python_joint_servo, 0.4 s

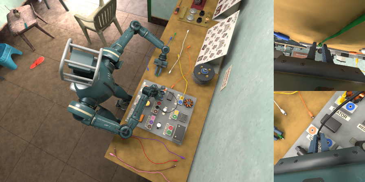R joints 72 0 -76 90 50 -75 37, 467 171 56, 39 44 -81, 76 -66 1, 10. L joints 90 85 -113 96 148 -69 76, 366 329 15, -1 -83 -56, 100 -2 0, 20. Torso joints 331. Base. Camera 555 -267 1231, -22 30 -93, 91 39 -9
right.servo_j([1.252, 0.004, -1.330, 1.577, 0.871, -1.301, 0.646])
right.gripper.move(0.010)
left.servo_j([1.572, 1.486, -1.969, 1.677, 2.580, -1.208, 1.326])
left.gripper.move(0.020)
torso.move(0.331)
base.move(0.000, 0.000, 0.000)

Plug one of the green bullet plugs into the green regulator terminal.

right.servo_j([1.223, -0.007, -1.354, 1.529, 0.872, -1.284, 0.624])
right.gripper.move(0.000)
left.servo_j([1.566, 1.476, -1.972, 1.665, 2.584, -1.201, 1.317])
left.gripper.move(0.000)
